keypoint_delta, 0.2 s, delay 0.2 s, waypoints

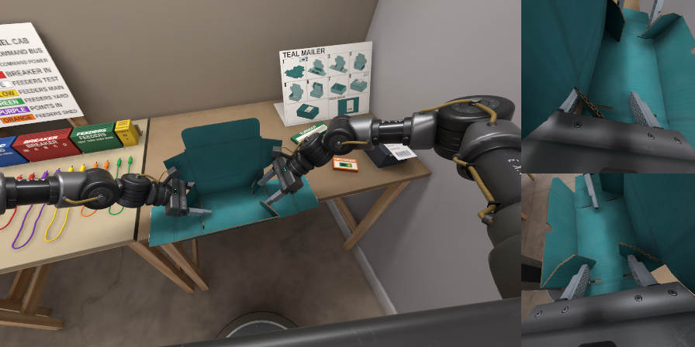R 14 563 391, -68 71 -18, -26 0 97, 69. L -180 594 378, 77 60 23, 25 5 -97, 78. Base. Camera 613, 0 77 64, 100 0 0

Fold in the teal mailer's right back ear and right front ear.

R476504500503500486497500514 L501508498495505507497502498 B500500500
